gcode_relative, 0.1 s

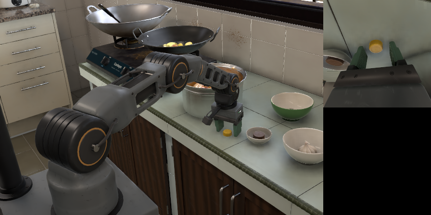R 669 213 18, 13 5 -99, -32 95 1, 58. Camera -129 -662 694, 47 77 -44, 83 -55 -8

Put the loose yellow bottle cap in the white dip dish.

G91 G1 X0.0 Y0.0 Z0.0 A0.0 B0.0 C0.0 S18.0
